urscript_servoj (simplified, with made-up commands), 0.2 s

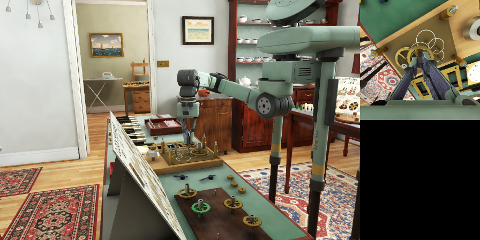R joints 75 100 -74 129 -72 96 -11, 577 -59 109, 0 0 -100, 92 -40 0, 10. Torso joints 618. Base. Camera 865 943 415, -24 -95 -22, -97 25 -2
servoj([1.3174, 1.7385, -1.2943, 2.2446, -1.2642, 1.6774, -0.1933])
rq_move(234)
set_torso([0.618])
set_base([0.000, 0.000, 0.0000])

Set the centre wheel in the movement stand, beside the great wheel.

servoj([1.3204, 1.7107, -1.3498, 2.2666, -1.3187, 1.6472, -0.1886])
rq_move(255)
